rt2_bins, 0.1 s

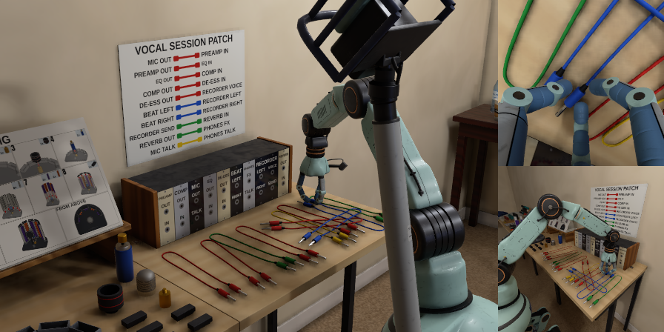R 488 -245 34, 0 0 -100, -16 99 0, 23, tips 0 -20 146, 17 9 147, -17 10 147. Base. Camera -597 1187 782, 65 -68 -33, -72 -69 0

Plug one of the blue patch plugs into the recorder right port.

0 130 129 127 128 128 129 214 128 128 128 128 128 128 128 128 128 128 128 128
